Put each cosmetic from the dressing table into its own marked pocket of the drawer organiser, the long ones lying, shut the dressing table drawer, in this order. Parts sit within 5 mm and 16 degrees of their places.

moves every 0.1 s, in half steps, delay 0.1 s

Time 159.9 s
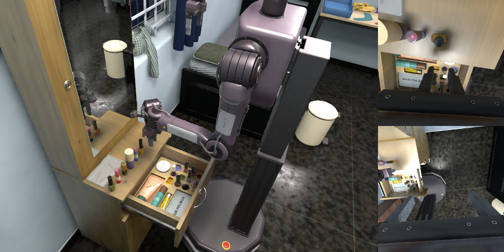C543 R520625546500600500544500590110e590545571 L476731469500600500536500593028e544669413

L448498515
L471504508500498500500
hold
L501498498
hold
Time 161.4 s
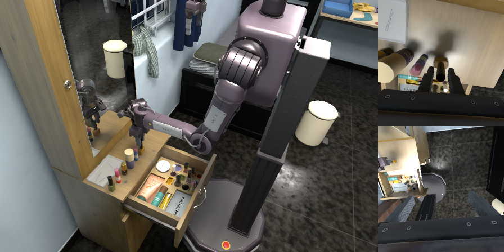C543 R520625545500600500544500590110e591545571 L463736472500600500535500594028e531668416

hold
hold
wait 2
L501498498500500500495
L504496498
L513488493
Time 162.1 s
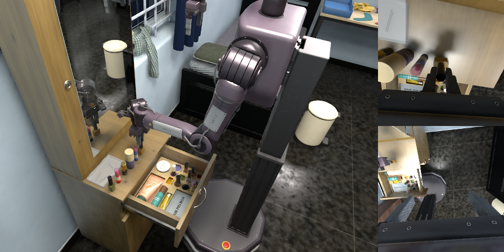C543 R520625546500600500544500590110e591545571 L463736472500600500535501594017e531668417

L531482484
L558484472502502501500
L580490461500504500500
L584502459
L574520465500502500500e540496453
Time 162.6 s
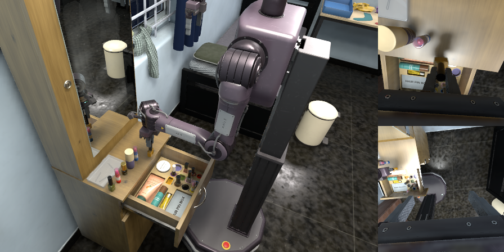C543 R520625545500600500544500590110e591545571 L478732466499600500537500593017e544669411

L559550470500504500500
L547576476501506498500
L542588480501506498500
L545590479500504500500
L542586480
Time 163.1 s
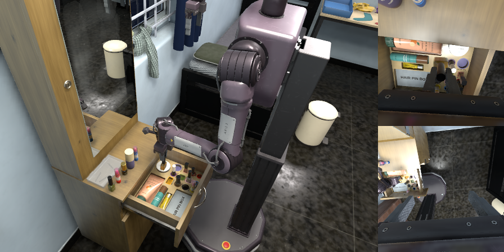C543 R520625545500600500544500590110e590545571 L493751459500600500541500591017e546667395

L538578481502502501500
L526560487
L515542491500502500500
L505520497
hold
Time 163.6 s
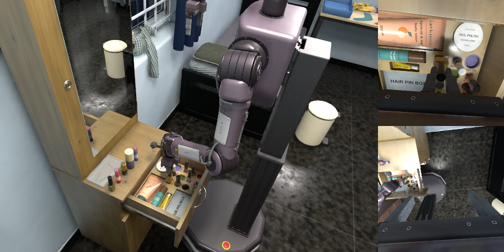C543 R520625545500600500544500590110e590545571 L500768455499600500542501591017e541666391

hold
hold
L503498500
hold
L503498500
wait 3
L500500500502500501500
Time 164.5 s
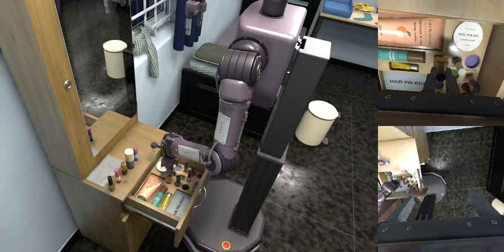C543 R520625545500600500544500590110e590545571 L500768455499600500542500591017e541666391

L500502500503500502500
L500504500
L498508499500500503500
L498510499
L501510498
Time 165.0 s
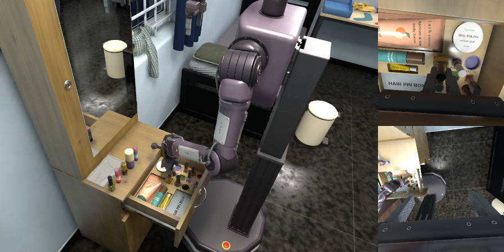C543 R520625545500600500544500590110e590545571 L500770456498600501543500590017e541666391

L500510500
L500510500
L500508500
hold
hold
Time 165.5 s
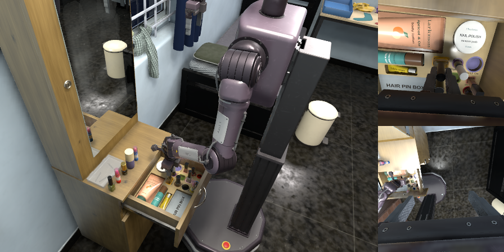C543 R520625545500600500544500590110e590545571 L500773456498600501543500591017e540666392

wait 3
L498498499
hold
hold
L498500499502498501532
hold
hold
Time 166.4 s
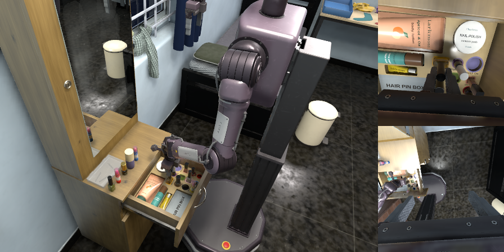C543 R520625545500600500544500590110e590545571 L500773455498600501542500591017e540666392

hold
L503500500
hold
L501498498
L500486497
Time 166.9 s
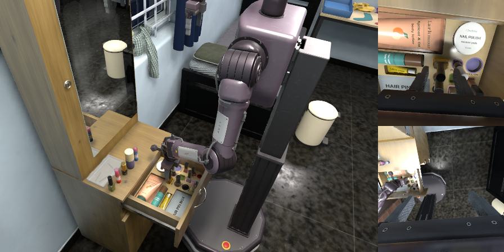C543 R520625545500600500544500590110e590545571 L500773456498600501542500591049e540666392

L497470498
L480456497
L457446494
L442438490498502499500
L436432490
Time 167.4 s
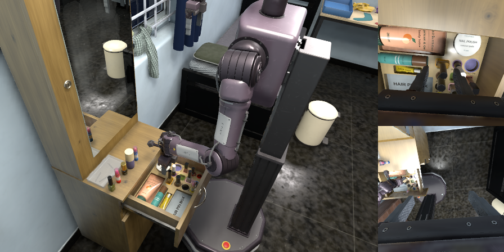C543 R520625545500600500544500590110e590545571 L496765455498600502542500591049e541666390

L435428492
L437426489498500499500
L440424488
L443422488
L446420485498502499500
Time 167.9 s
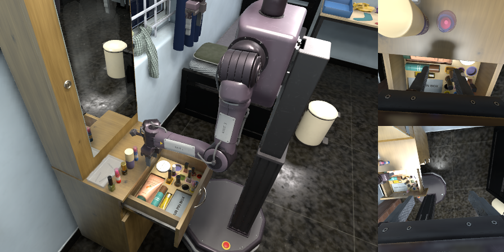C543 R520625545500600500544500590110e590545571 L477743452499600501543500590049e542668399

L447422486
L444438494
L438460501498500499500
L439482505
L452500505
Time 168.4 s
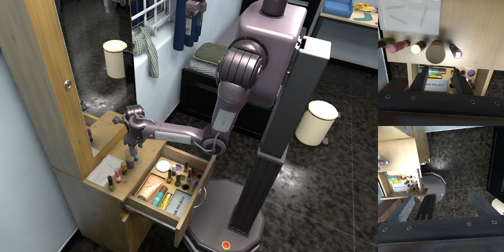C543 R520625546500600500544500590110e590545571 L462726450499600500544500590049e538669418

L473506502
L491502498
hold
hold
L502510501
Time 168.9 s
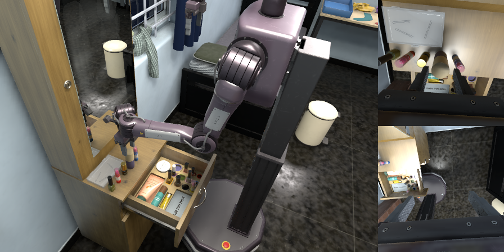C543 R520625545500600500544500590110e591545571 L453726451500600500544500590049e531668418

L500524500e479496481
L500526497501500498500e479496478
L500520497
L501510498
hold
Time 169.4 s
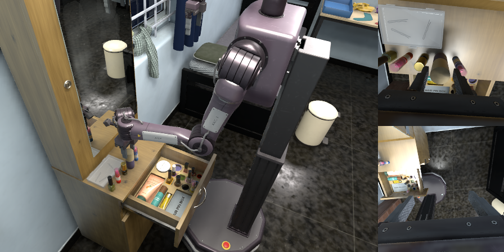C543 R520625545500600500544500590110e591545571 L453731451500600500544500590049e528667414

hold
hold
hold
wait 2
L502498497
hold
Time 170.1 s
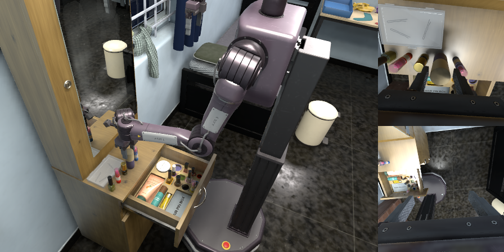C543 R520625545500600500544500590110e591545571 L453732451500600500544500590049e528667413

hold
hold
L501498498500500500486
hold
hold
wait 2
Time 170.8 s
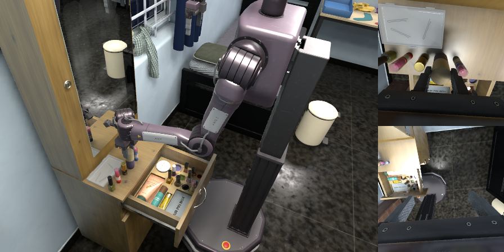C543 R520625545500600500544500590110e591545571 L453732450500600500544500590038e528667413

hold
L500498500500500500495
Le478494493
Le467492484
Le465490483
Le455486477
Le439480464
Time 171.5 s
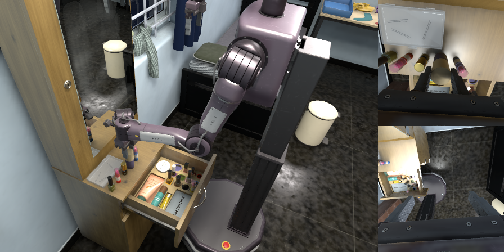C543 R520625545500600500544500590110e591545571 L453732451500600500544500590038e526667413

L502500494500498500500e451482469
Le449478465
Le455476467
Le460476470
Le460474473
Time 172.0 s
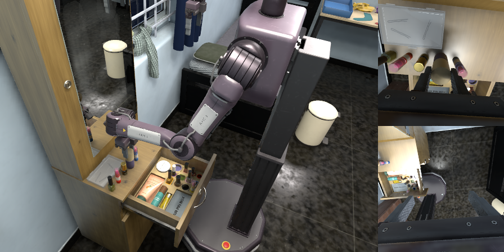C543 R520625545500600500544500590110e591545571 L453732451500600500543500590038e513661403

Le462472474
L501498498e460470476
Le461468479
Le464468481
L501498498e464466484
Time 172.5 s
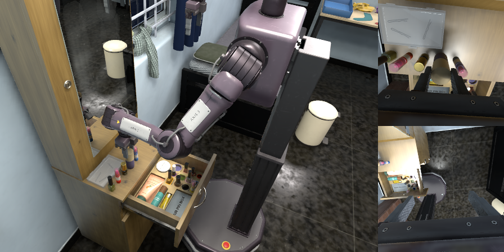C543 R520625545500600500544500590110e591545571 L453732451500600500543500590038e503654395

Le464466487
Le465466490
Le467464494
Le467464497
Le468464498
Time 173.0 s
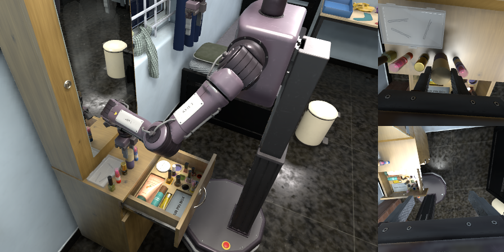C543 R520625545500600500544500590110e591545571 L453732451500600500543500590038e494644390

Le469464501
Le471464505
L501482498e473462502
L502454497e481466492
L504428495
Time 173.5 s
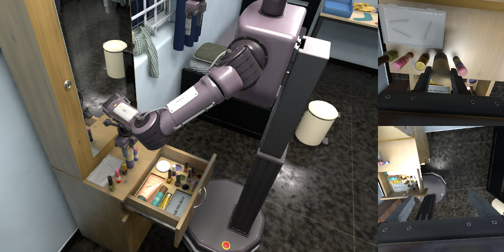C543 R520625545500600500544500590110e591545571 L453730451500600500543500590038e486634389

L508410493e485460480
L521410496e481448482
L540428501e483452486
L561454513e485462496
L580476528e483470512
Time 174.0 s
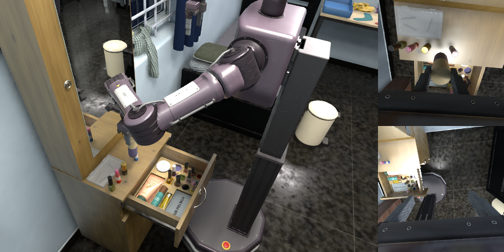C543 R520625545500600500544500590110e591545571 L459708450499600500543500590038e482622383

L590492541e478476531
L592506545e478486544
L591518547e484506549
L588528544
L582540542
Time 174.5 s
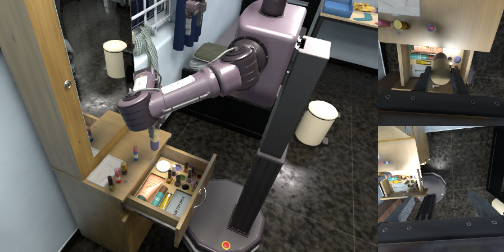C543 R520625545500600500544500590110e591545571 L484709462500600500543500590038e477617391

L576552540
L567564535
L558576530
L548582526
L541588520
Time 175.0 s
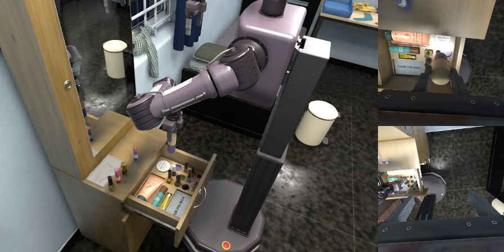C543 R520625546500600500544500590110e591545571 L502727472500600500543500590038e480630405

L533592516
L526594513
L519590508
L513586506e528532530
L509574502e523524529
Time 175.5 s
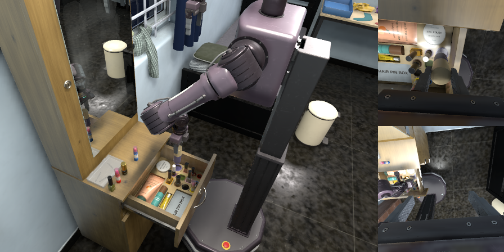C543 R520625546500600500544500590110e591545571 L510753476500600500543500590038e489644414

L502554501
L501530498
hold
hold
L501498498
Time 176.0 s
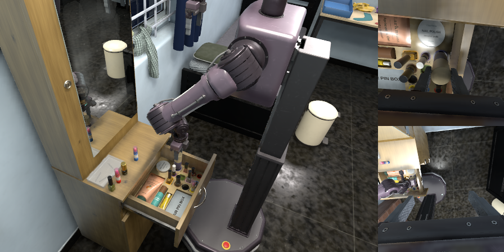C543 R520625546500600500544500590110e591545571 L510764477500600500543500590038e493648418

hold
L500500500
L500502500501502498500
L500504500
L500508497
L500510497
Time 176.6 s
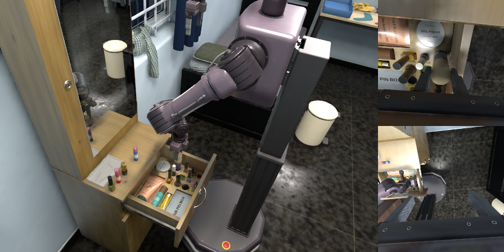C543 R520625546500600500544500590110e591545571 L510765477501600501544499590038e493648419

L501510498
L501508498
L501508498
L500508500
hold
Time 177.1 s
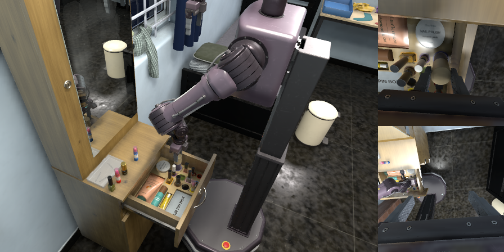C543 R520625546500600500544500590110e591545571 L510768477501600501544499590038e495649420

hold
L501498498500500500510
L501498498500500500507
hold
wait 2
L500482500
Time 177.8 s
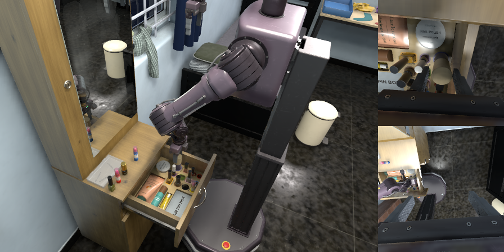C543 R520625545500600500544500590110e591545571 L510768477501600500544499590046e495650420

L495460496
L472444490e467470477
L442436480e459458468
L423436475e460454463
L417438472e465454464
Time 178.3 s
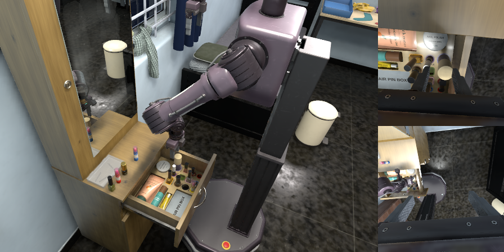C543 R520625546500600500544500590110e591545571 L503757475500600501544499590045e489643414

L416438471e467454464
L417434472e471454466
L422430473499498502500e475454470
L426428474
L423440475
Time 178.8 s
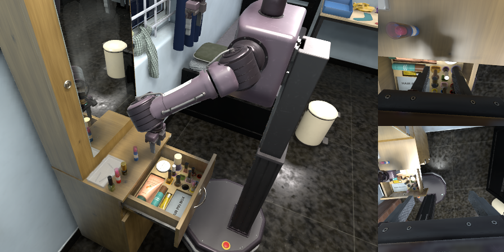C543 R520625545500600500544500590110e591545571 L482741468500600501544499590045e480630403

L417460475
L428484478
L446504485
L469508494
hold
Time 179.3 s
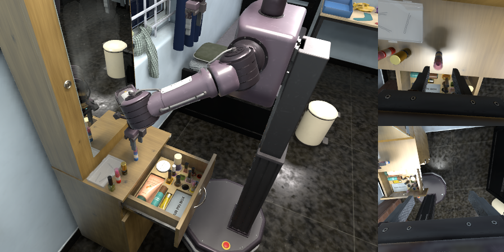C543 R520625545500600500544500590110e591545571 L460731462500600500543499590045e477624399

L501500498
hold
hold
L501498498
L501502498
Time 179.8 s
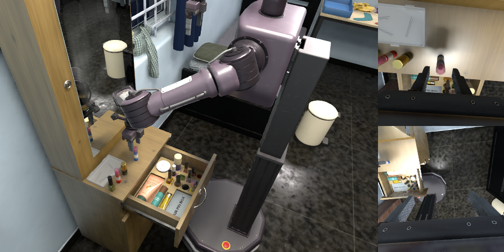C543 R520625545500600500544500590110e591545571 L459731461500600500543500590045e477624400

L500514500
L500524500
L501524498
L501518498500502500500
L501508498
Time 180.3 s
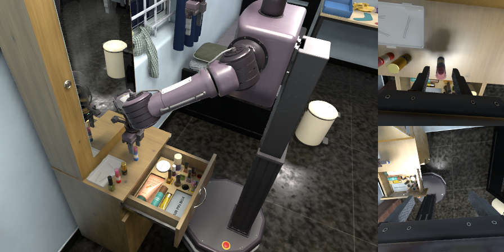C543 R520625545500600500544500590110e591545571 L458736461500600500543500590045e478626401

hold
hold
L501498498500500500472
hold
hold
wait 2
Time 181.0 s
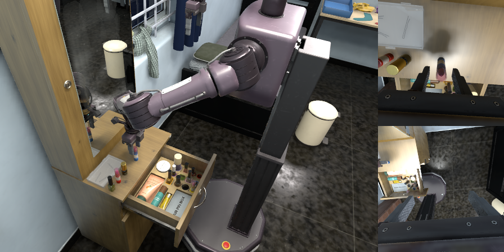C543 R520625545500600500544500590110e591545571 L458737461500600500544500590044e478626402

hold
L503498500499500502494
L511492499
L527482496500500500500e496488489
L553480488
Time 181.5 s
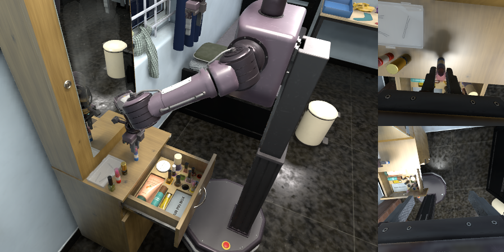C543 R520625545500600500544500590110e591545571 L459736461500600500544500590020e478626402

L585488480
L602500474
L602510471
L600522470e514514476
L599530469e515516481
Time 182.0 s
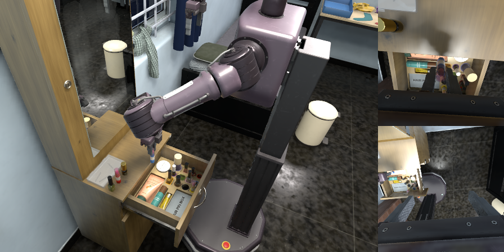C543 R520625545500600500544500590110e591545571 L481735456500600500544500590020e481627392

L599536469e521526483
L598542470501500498500e523530487
L594546475e522532497
L593548482e524538509
L593552495e525544520
